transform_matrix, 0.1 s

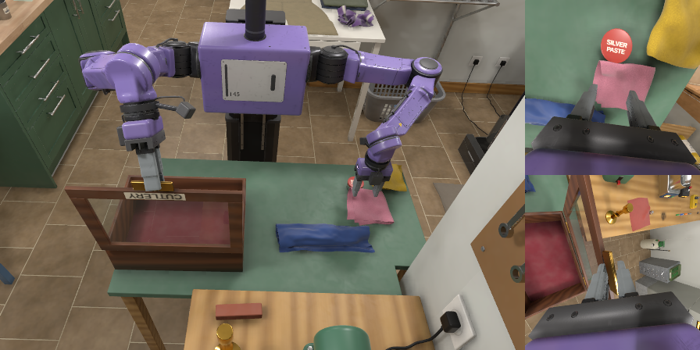R 657 -183 390, 52 14 -84, 85 1 52, 20. L 392 356 72, 0 0 -100, -1 100 0, 53. Base. Camera 1131 8 931, -68 2 -73, -1 100 4
right matrix: -0.080 0.852 0.517 0.657 0.990 0.010 0.138 -0.183 0.112 0.523 -0.845 0.390; gripper: 0.020
left matrix: -1.000 -0.006 0.002 0.392 -0.006 1.000 0.005 0.356 -0.002 0.005 -1.000 0.072; gripper: 0.053
base: 0.000 0.000 0.000

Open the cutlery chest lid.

right matrix: -0.071 0.857 0.510 0.665 0.993 0.010 0.121 -0.182 0.098 0.515 -0.851 0.389
left matrix: -1.000 -0.007 0.001 0.392 -0.007 1.000 0.003 0.356 -0.001 0.003 -1.000 0.072
